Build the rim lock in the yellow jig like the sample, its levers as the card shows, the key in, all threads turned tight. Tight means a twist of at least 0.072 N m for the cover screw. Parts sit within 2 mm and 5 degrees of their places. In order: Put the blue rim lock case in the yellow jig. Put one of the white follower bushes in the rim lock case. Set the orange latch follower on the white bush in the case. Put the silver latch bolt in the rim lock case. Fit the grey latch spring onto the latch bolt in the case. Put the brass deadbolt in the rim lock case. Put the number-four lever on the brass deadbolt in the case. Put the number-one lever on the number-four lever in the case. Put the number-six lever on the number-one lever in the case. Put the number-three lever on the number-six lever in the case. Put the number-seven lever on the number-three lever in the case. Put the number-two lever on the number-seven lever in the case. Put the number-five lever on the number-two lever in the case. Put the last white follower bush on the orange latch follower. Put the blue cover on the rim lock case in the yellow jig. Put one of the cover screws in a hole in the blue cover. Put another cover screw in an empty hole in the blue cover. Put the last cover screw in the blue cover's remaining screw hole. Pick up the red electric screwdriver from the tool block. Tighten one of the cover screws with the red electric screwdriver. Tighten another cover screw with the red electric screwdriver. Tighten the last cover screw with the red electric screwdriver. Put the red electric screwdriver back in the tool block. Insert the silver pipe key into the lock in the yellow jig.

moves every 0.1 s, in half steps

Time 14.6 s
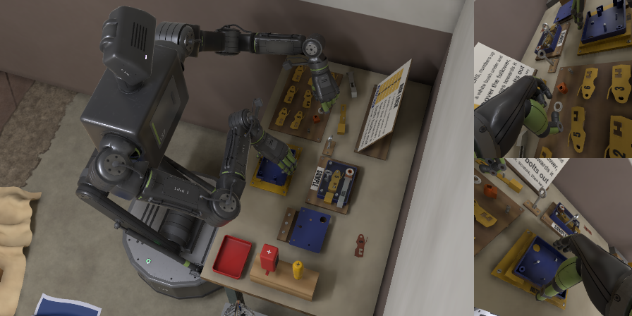C562 R499927474497600494594501467096t515487623i522606624m504606625r488606622l472605602e460874410 L540930527501600501465499594017t517476606i517430608m506457574r490460566l478461560e463891568

R499462498e493512504
R499468498e498504504
R496478498
R497486500
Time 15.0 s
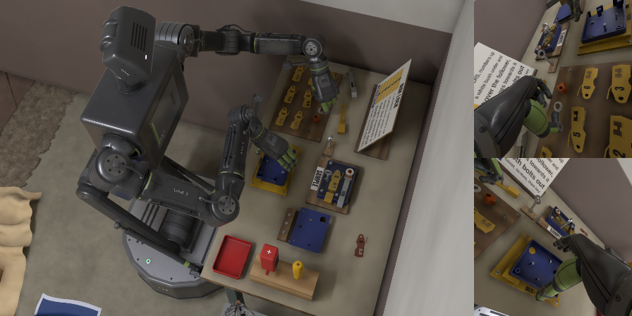C562 R499921474497600494594501467096t515487623i522606624m504606625r488606622l472605602e459875410 L540930527501600501465499594017t517476606i517430608m506457574r490460566l478461560e463891568

hold
hold
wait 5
Ri499500500m499491500r500497500
Ri497500500m500465493r500473499l501487506
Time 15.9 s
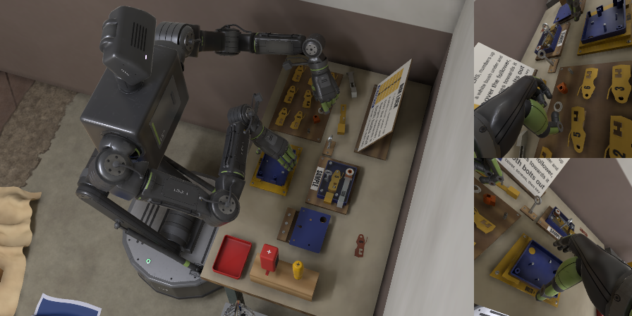C562 R499921474497600494594501467096t515487623i521606624m504601625r488604622l472605602e459875410 L540930527501600501465499594017t517476606i517430608m506457574r490460566l478461560e463891568

Ri495500500m501445471r501445482l504456504
Ri495500500m502450457r502441456l507437481
Rm503473461r502462450l505449455
Rl503478456
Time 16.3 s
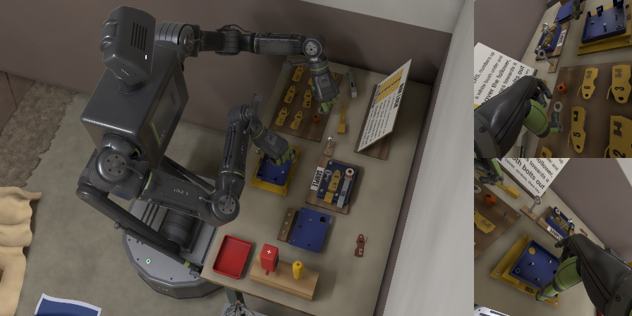C562 R499921474497600494594501467072t515487623i516606624m506544582r490540577l479538575e459875410 L540930527501600501465499594017t517476606i517430608m506457574r490460566l478461560e463891568

Rm500497492l500498477
Rm500499494l501501495
Rm500500496r500500498l501500498
Rr500501496l500501497
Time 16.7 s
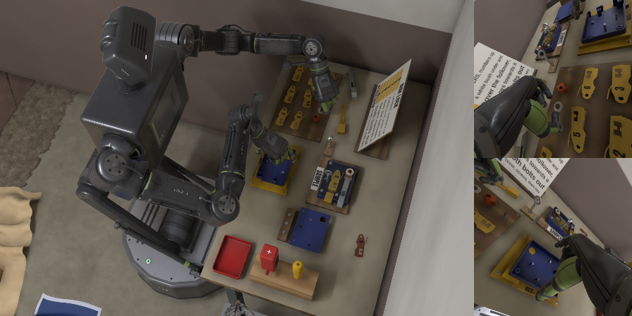C562 R499921474497600494594501467072t515487623i516606624m506543575r490539569l479539562e459875410 L540930527501600501465499594017t517476606i517430608m506457574r490460566l478461560e463891568

hold
Rr500500498l500500498
Rr500500499
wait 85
L503512495500502500500
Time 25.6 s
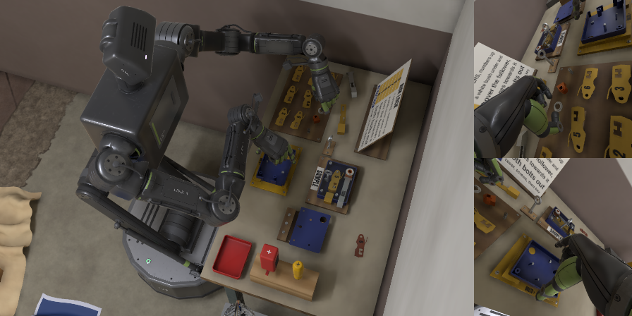C562 R499921474497600494594501467072t515487623i516606624m506544574r490540566l479539560e459875410 L540930527501600501465499594017t517476606i517430608m506457574r490460566l478461560e463891568

L508526491
L506526492
L503522495502500499500
L500518497
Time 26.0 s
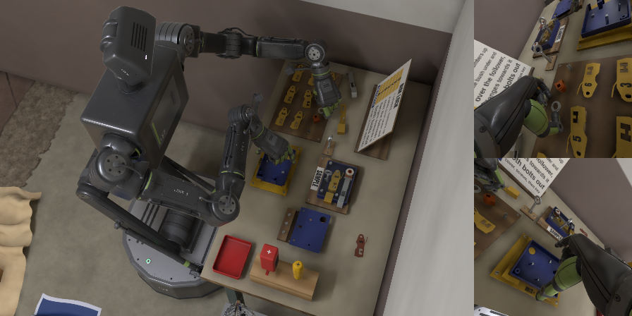C562 R500921474497600494594501467072t515487623i516606624m506544574r490540566l479539560e459875410 L542936526501600501466499594017t517476606i517430608m506457574r490460566l478461560e464893565

L496514498
L496508498
L497502500
Li499500501
R499498498
hold
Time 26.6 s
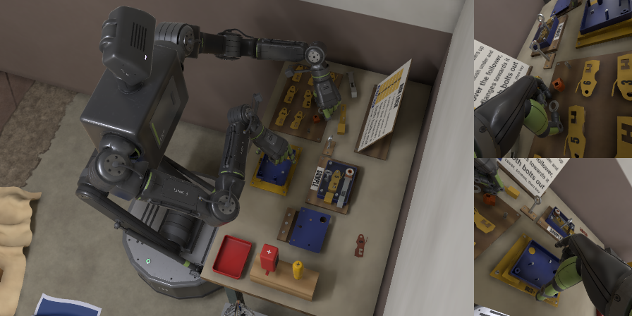C562 R499921474497600494594501467072t515487623i516606624m506544574r490540566l479539560e459875410 L542937525501600501466499594017t517476606i517431607m506457574r490460566l478461560e464893565

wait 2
Li499499502
Lt500498501i500501502
Lt500492500i500505501
Lt500497499i500502499m500500499r500500499l501500499
Lt500497499i500503499m500500497r500500497l501500497
L497500500t500499499i500502499
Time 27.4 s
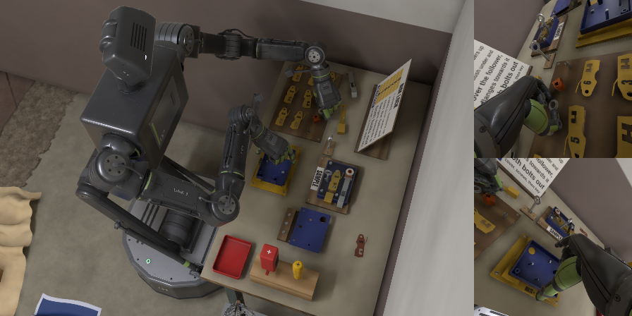C562 R500921474497600494594501467072t515487623i516606624m506544574r490540566l479539560e459875410 L542938526501600501466499594010t517471606i518434606m506457573r490460565l479461559e464893565

Lm500500497r500500497
Lt500498500i500502500m500500497r500500497l500500498
Li500503500m500500497r500500497l500500498
Lt501497499m500500497r500500497l500500498
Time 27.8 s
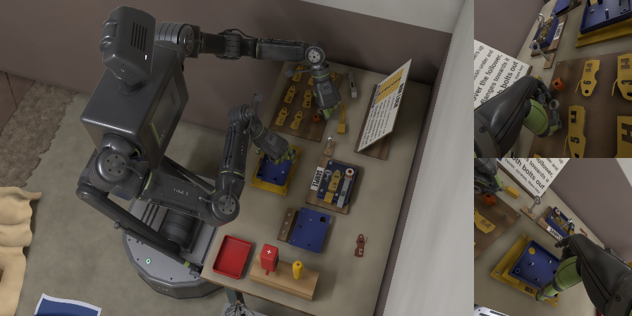C562 R499921474497600494594501467072t515487623i516606624m506544574r490540566l479539560e459875410 L542937526501600501466499594009t517470606i518435607m506457569r490460561l479460556e464893565

Lm500500497r500500497l500499498
Li501503499m500500497r500499498l500499498
hold
Lm500499498r499499499l500499498
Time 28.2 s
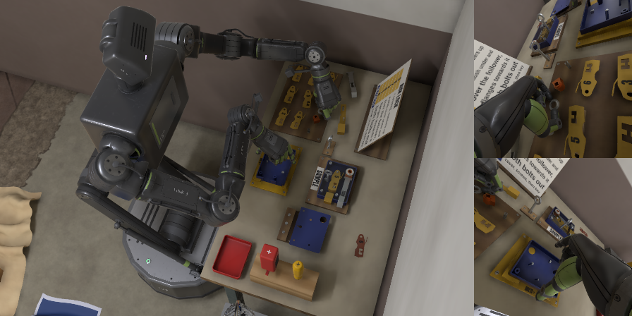C562 R499921474497600494594501467072t515487623i516606624m506544574r490540566l479539560e459875410 L542937526501600501466499594009t518470606i518435607m506457566r490460559l479459553e464893565

hold
hold
Lr500498499
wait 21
R500494497512508505500t500509502i500485502 L496488498
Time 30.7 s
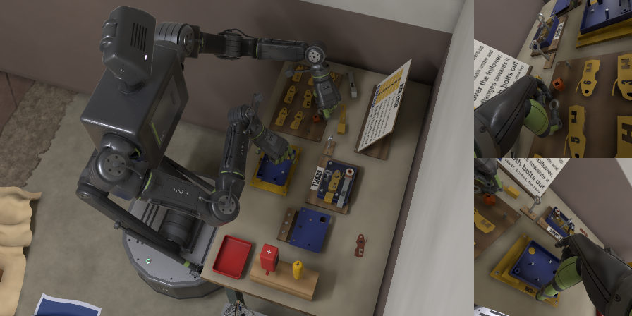C562 R499921474497600495594502466072t515487623i516605624m506544574r490540566l479539560e459875410 L542937526501600501466499594010t518470606i518435607m506456565r490457557l478459552e464893565

R503490497526514509500t500512502i500482499e496500480 L496476498500500503500
R503490497529516509500t500511501i500484496e498494473 L495466494495496507500
R502488499529518509500t500510498i500487485e495500476 L489460488491492511500
R500490497532518509500t499509493i500489485 L484456482486488517500
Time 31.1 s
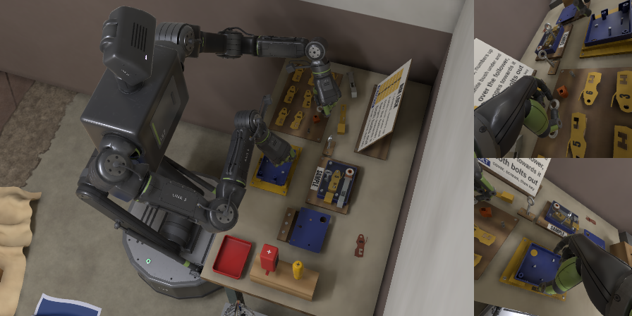C562 R500919475490598519588518456045t515503624i516581616m506544574r490540566l479539560e458875405 L540930524494600496462501593010t518470606i518435607m506456565r490457557l478459552e464892566

R500490497532516509500t500511487i501490488 L480456477481484524500
R502490499530516511500t500511484i501491495 L478456474480482526500
R502492499530518511500t501512488i500498499 L476456473479482524500
R502492499529516509500t501511494i500498500 L475460471479482524500
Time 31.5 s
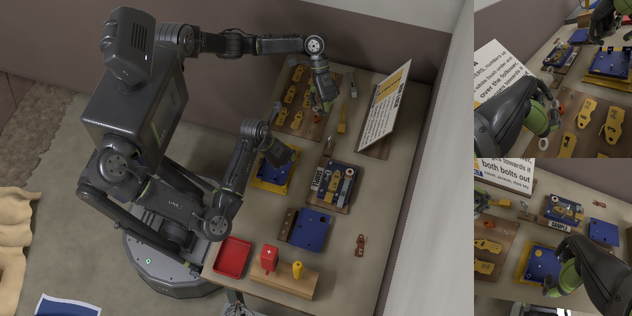C562 R501917476486590542580536451026t516517608i516573608m506544574r490540566l479539560e454880401 L535921517478595479449507586010t518470606i518435607m506456565r490457557l478459552e464893565

R500492500529516509500t500504499i501495498m500500499r500500499l500500499 L472462471480482526500
R500492500531518508500t500502499i500497500m499500500r500501500l500501500 L471464470480482526500
R502494499532518509500t500502499i500498500m499500500r500501500l500500501 L471466470480482526500
R500494500530516511500t501503499m500500501r500500501l500500501 L471468467478482527500
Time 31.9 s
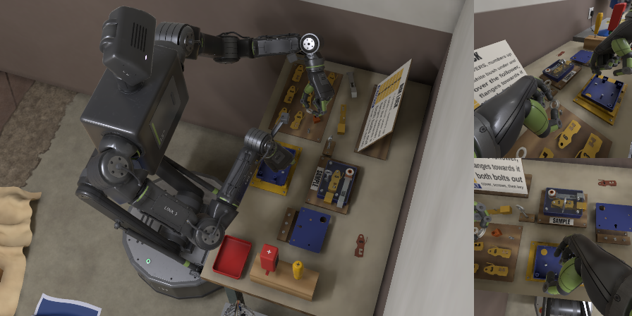C562 R502915477486576564570553452020t516522606i517570607m505544574r490541566l479539560e448885398 L529913510465585460436509576010t518470606i518435607m506456565r490457557l478459552e462895563

R500494500529516509500m501500500e479516489 L470470465478482527500
R501494502529516509500t501504499i501495499m501500499r500500499l500500499 L467474465480482526500
R501494502530518511500t501510497i502489496m500500497r500500497l501500497 L467478465481484524500
R500494500530518511500t500500501i500501500m499500500r500500499l501500500 L466482464479482524500
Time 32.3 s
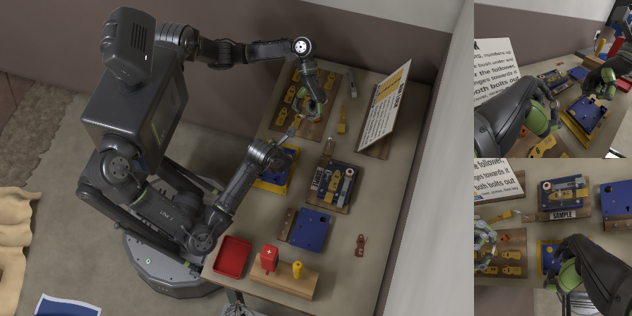C562 R502913478490558580559569457009t517529605i518563605m506543573r490540565l479539558e443889396 L522908501457569443425507566010t518470606i518435607m506456565r490457557l478459552e456900560

R500494500529516509500t500497501m500500501r500500501l500500501 L463486461479482524500
R500496503531516508500 L462492459480482526500
R500496503531518508500 L463500461480484526500
R500496503529518509500 L467506465482486521500
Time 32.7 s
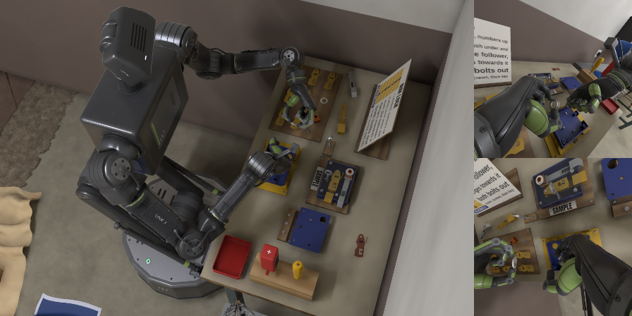C562 R503912479498538592549581468017t517524606i517570607m506543574r490540566l478539560e436894395 L514907492454550427416502554010t518470606i518435607m506456565r490457557l478459552e446905555

R501496504530518511500 L473508473485488516500
R500496506530516511500 L484506485492492509500
R500496506529516509500
R500496506531518508500 L497498500500500500500
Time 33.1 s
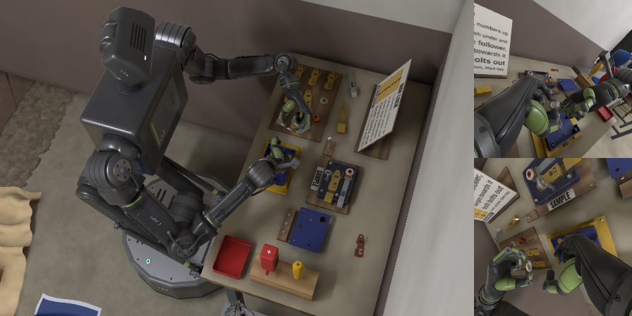C562 R504910480508516598538591482018t517524606i517570607m506544574r490540566l478539560e430899397 L512908489455544422413499550010t518470606i518435607m506456565r490457557l478459552e441907552

R501496507531518508500
R501496507529516509500
R501498507530516511500e471516512
R499500508530518511500e474510504
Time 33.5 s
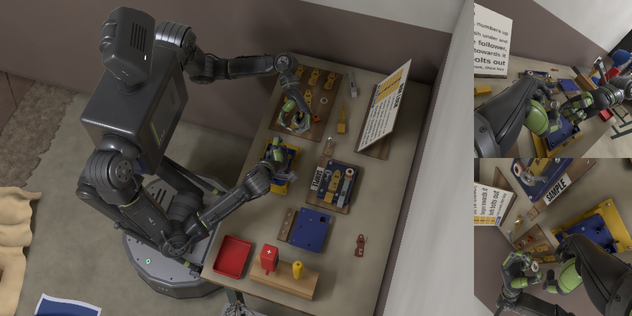C562 R505909482520495598529596499018t517524606i517570607m506544574r490540566l478539560e423904400 L512908489455543422413499550010t518470606i518435607m506456565r490457557l478459552e441907552

R501500507529518509500e476508500
R499498508531518508500
R499498508531518508500
R499500511529516509500e473516524
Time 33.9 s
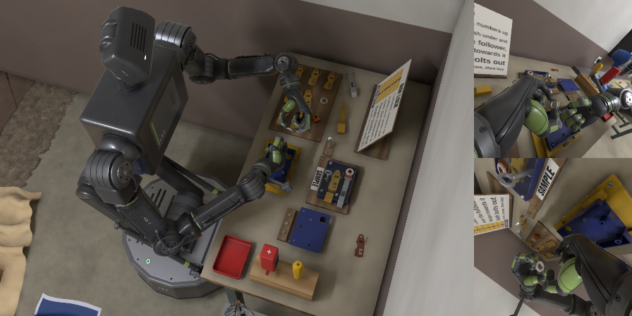C562 R506908484532477592524596516018t517524606i517570607m506544574r490540566l478539560e417907403 L512908489455544422413499550010t518470606i518435607m506456565r490457557l478459552e441907552

R499502511529516509500e479510513
R501504510529516509500e483506507
R500504506525514507500e484508512
R498502504515508505500
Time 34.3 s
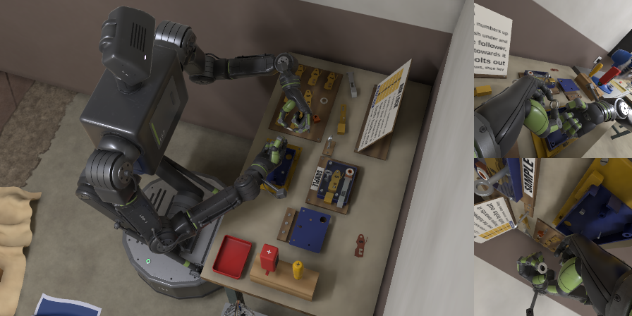C562 R507909486545461580519592534018t517524606i517570607m506544574r490540566l478539560e412909405 L512908489455544422413499550010t518470606i518435607m506456565r490457557l478459552e441907552

hold
hold
hold
R504492505
R508484512
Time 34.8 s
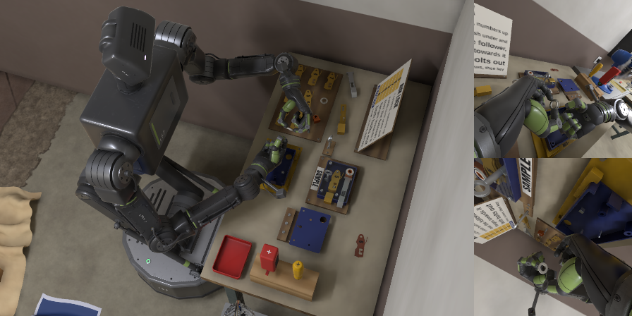C562 R508909486546460579519592535018t517524606i517570607m506544574r490540566l478539560e412909407 L512908489455544422413500550010t518470606i518435607m506456565r490457557l478459552e441907552

R510482515502500499500
R510484515
R510484515
R508484512502500499500
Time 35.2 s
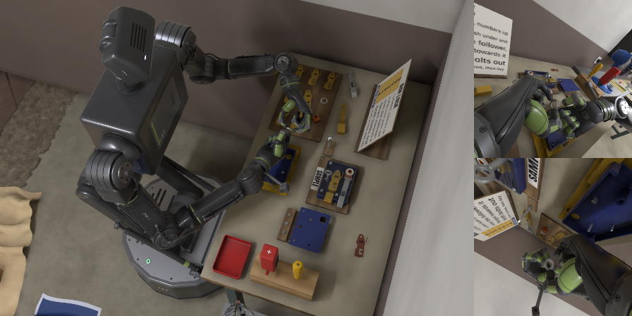C562 R511905490546459579520591535018t517524606i517570607m506544574r490540566l478539560e416909409 L512908489455544422413500550010t518470606i518435607m506456565r490457557l478459552e441907552

R505490506
hold
hold
hold
Rt500511500i501490501 Lt499497499i500504498
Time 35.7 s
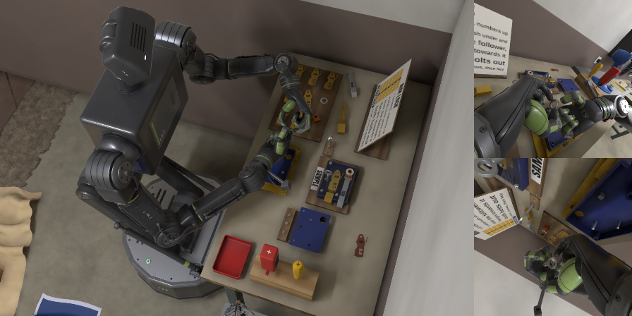C562 R512904491545459579520591536018t517524606i517570607m506544574r490540566l478539560e417908410 L512908489455544422413500550010t518470606i518435607m506456565r490457557l478459552e441907552

Rt500502500i500498500m500500499r500500499l501500499
Rt500503500i500497500m499500500r500499500l501500500
Ri500499499 Lt500498500i501503499l501500501
Rt500499499i501496499m500500499r500500499l500500499 Lt500499500m500500502r500501502l501501502
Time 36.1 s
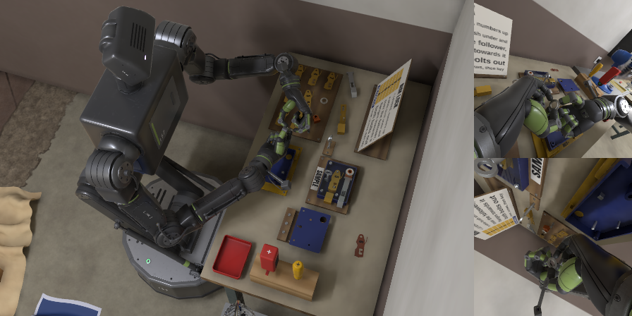C562 R512904491545459579520591536011t517528606i517565608m506543574r490540566l479539560e417908410 L512908489455544422413500550010t517470606i518436607m506456565r490457557l478459552e441907552

Rm501500497r500500497l500500498
Rt500504500i500500501m500500501r500501500l500500501 Li500502500m500500503r500501502l500501502
R497496500t500504501m500500502r500500501l500500501 Lt501497499
Rt500501500i500499500m500500502l500500501
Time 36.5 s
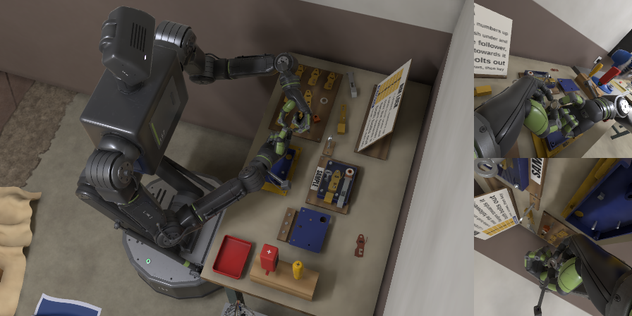C562 R512904491546459579520591536009t517529607i518564608m506543574r490540565l479539560e417908410 L512908489455544422413500550010t517471607i518436607m506456567r490459560l478460554e441907552

R497498500i500497499m500500498r500500498l500500498
R497498500t500500499i500495499m500500497r500500497
Rt500502499i500497499m500500497l501500497
Rm500500497r500501498
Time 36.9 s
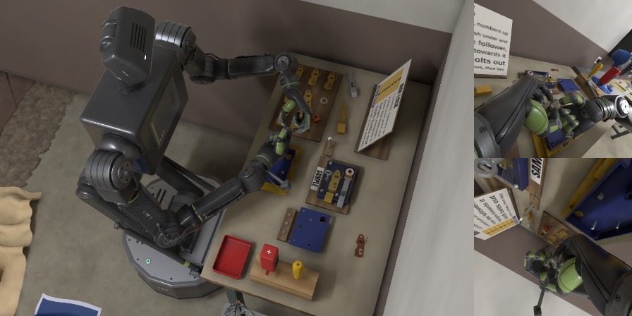C562 R511904491546459579520591536010t518528607i518563608m506543571r490540563l479539557e416908410 L512908489455544422413500550009t517470607i518436607m506456568r490459560l478460554e441907552

Rr500501498l500501498
Rm500500498
Lt500499500i500501500
Lt499500500i500501500
Lt500502500i500498500
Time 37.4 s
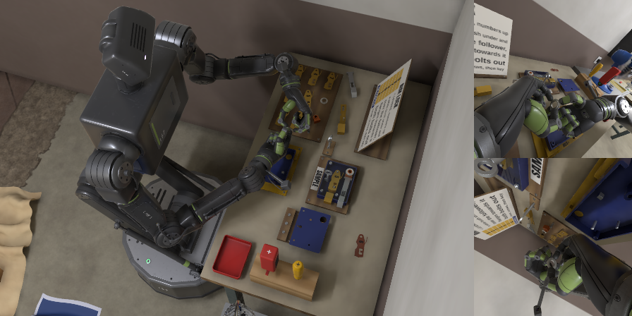C562 R511904491545459579520591536009t518529607i518563608m506543569r490541561l478540555e416908410 L512908489455544422413499550009t517470607i518436607m506456568r490459560l478460554e441907552

Lt500505500i500495500
Lt500507501i499494500m500500502r500500502l500500501
Lt500505500i499495500m500501504l501501502
Lm500501505r500500503l501501503
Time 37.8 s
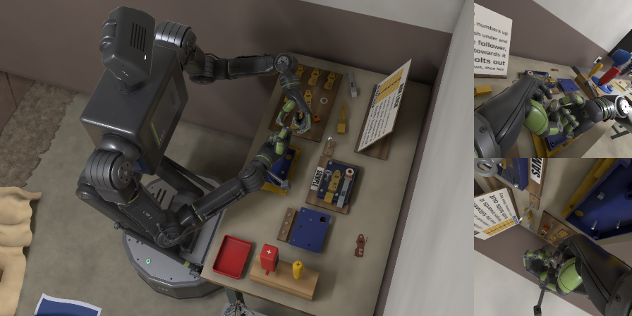C562 R511904491545459579520591536009t518529607i518564608m506543569r490541561l478540555e417908410 L512908489455544422413500550018t517477607i517431607m506456570r490459561l478460555e441907552

Ll501501503
R494498490499498498500 L502492506m500500502r500500502l500500502
R486498475497498497500 L511484522m500500501r500500502l500500502
R484496469492494491500 L519480531503504495500m500500501e525490510
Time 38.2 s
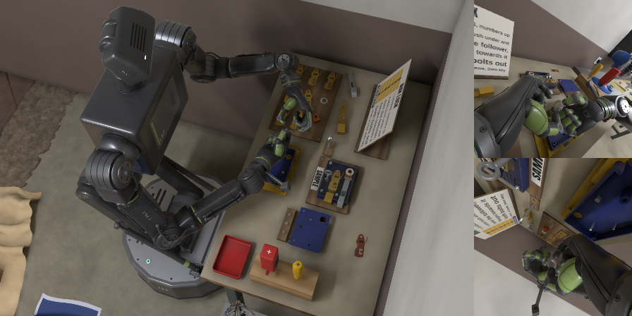C562 R510904489544459580521591535009t518529607i518564608m506543569r490541561l478540555e415908408 L513906492455544422413500550019t517477606i517429607m506457573r490459564l479461558e442907554

R488498474484486482500 L524482530509510486500
R494496481482480476500 L524488527517514480500r500501501
R498500483482480476500 L524494524520516477500
R498502486480480475500 L524500524519518476500r500501501
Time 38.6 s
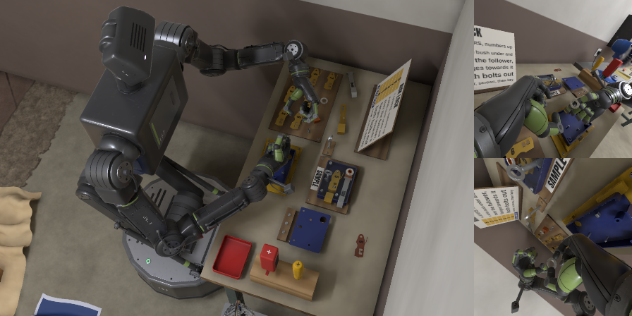C562 R508904484528464589531591527009t518529607i518564608m506543569r490541561l478540555e418906401 L519904498454558432419505558019t517477606i517429607m506457574r490459565l479461559e451903558

R497502487480480475500 L523504523519518476500
R497502487480480475500 L521508521520518474500
R497504487479480476500 L520512520520518474500
R498506489480482477500 L519514518519516476500
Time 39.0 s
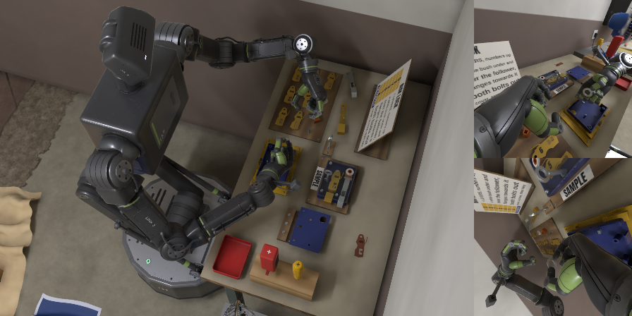C562 R507906482508475597545587519009t518529606i518564608m506543569r490541561l478540555e423903397 L524907504458575448429509570019t517477606i517429607m506457574r490460566l479461559e458898561

R499506490480482477500 L517516517519516476500
R498504491480480475500 L516520518520518474500
R498504491480480475500 L514520517520518474500
R498506491480480477500 L513520515519518476500
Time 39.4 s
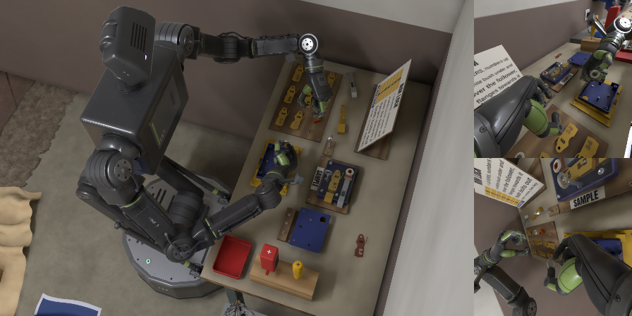C562 R507908480490490599559580514009t518529607i518564608m506543569r490541561l478540555e428899395 L528913509468588466441510580019t517477606i517429607m506457574r490460566l479461559e462895563

R498506491480480477500 L513522515519518476500
R499506493480482475500 L513524515519516476500
R498504494480482475500 L512526514520516474500
R496504495479480476500 L511526512520518474500
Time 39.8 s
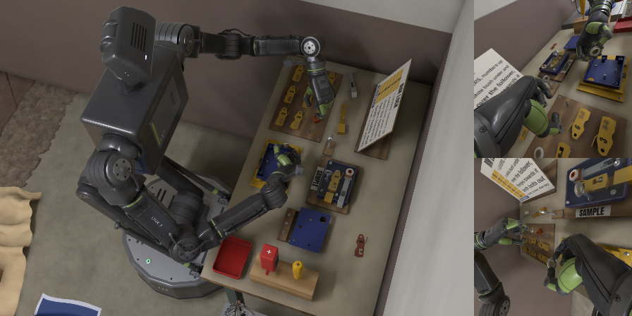C562 R506911479475508597571569512009t518529606i518564608m506543569r490541561l478540555e432896394 L532919513481597483454506589019t517477606i517429607m506457574r490460566l479461559e463893565

R498504494479480476500 L511526512519518476500
R498506494480482475500 L508526512519516476500
R496508495482482476500 L506526510517516477500
R499506496480480477500 L504518507512512484500
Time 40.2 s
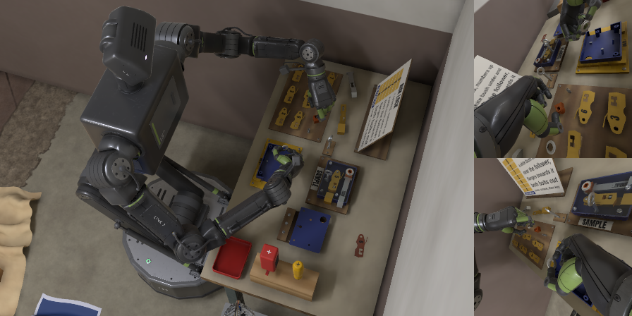C562 R506914478465528590581557514009t518529607i518564608m506543569r490541561l478540555e436893392 L535925517498600499467500594019t517477606i517429607m506457574r490460566l479461559e463892566

R497504497479480476500 L503506503
R497504497480482475500
R497506497482482476500
R497506497479480476500
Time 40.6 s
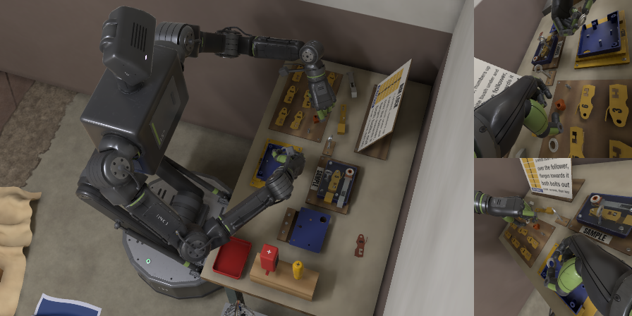C562 R506916477460547578588543519009t518529606i518564608m506543569r490541561l478540555e439890392 L536926518500600501469499595019t517477606i517429607m506457574r490460566l479461559e463892567

R496506498479480476500
R496506498482482476500
R496508498480482475500
R496508498479480476500
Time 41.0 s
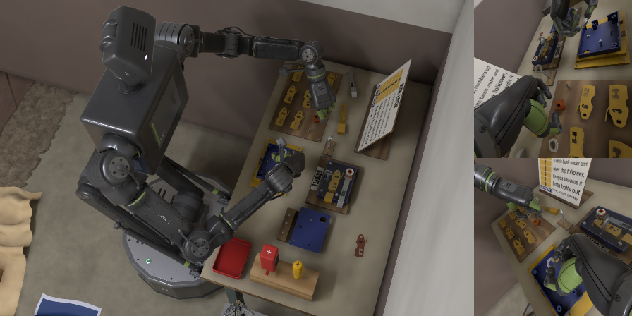C562 R505919476460564566592531525009t518529606i518564608m506543569r490541561l478540555e442888391 L536926518500600501469499595019t517477606i517429607m506457574r490460566l479461559e463892567

R496506498479480476500
R494508500482482476500
R494508500482482476500e510488494 L499498498502500499500
R496508498480480475500
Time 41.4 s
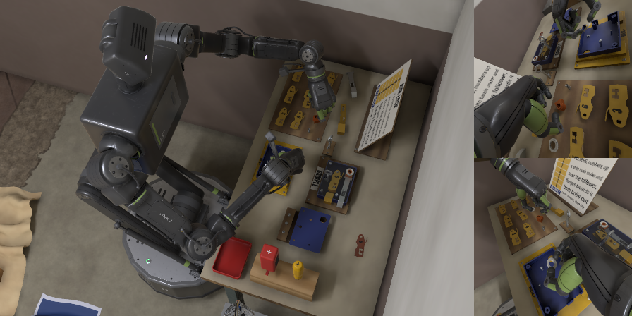C562 R505922475466581547592517536009t518529606i518564608m506543569r490541561l478540555e444885390 L536927518500600501469499595019t517477606i517429607m506457574r490460566l479461559e463892567

R496508498479480476500
R494508500480482477500
R493508501480482475500
R493508501480480475500
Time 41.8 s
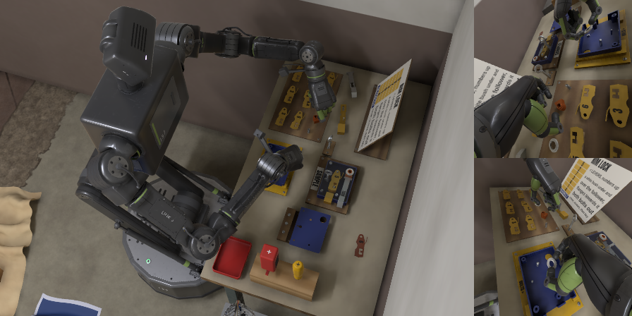C562 R505924475475591532588508546009t518529606i518564608m506543569r490541561l478540555e445884390 L536927517501600502469499595019t517477606i517429607m506457574r490460566l479461559e463892567

R494510500479480476500
R494510500479480476500
R494510500482482476500
R493510501482482476500
